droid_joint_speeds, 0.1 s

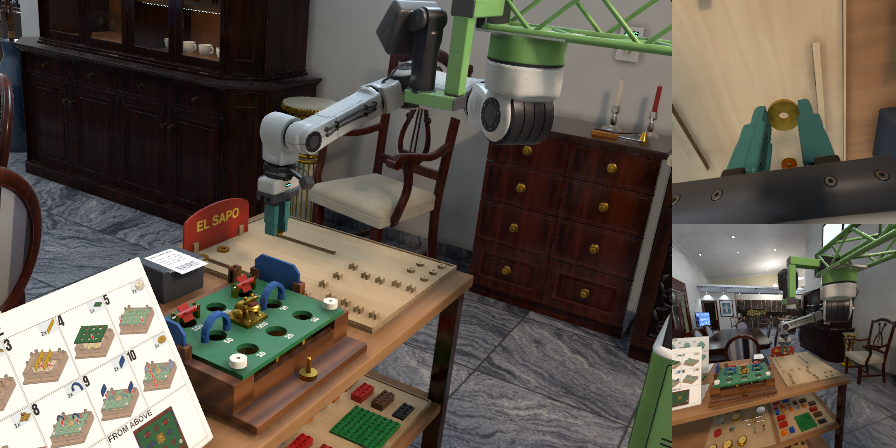R joints 37 89 -108 115 81 -74 79, 808 97 122, 0 0 -100, 0 100 0, 29. Torso joints 475. Base. Camera -113 1368 720, 48 -80 -35, -84 -54 8

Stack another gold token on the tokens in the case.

[-0.15, -0.17, -0.13, 0.44, -0.33, -0.05, 0.65, 0.83, 0.132, 0.000, 0.000, 0.00]
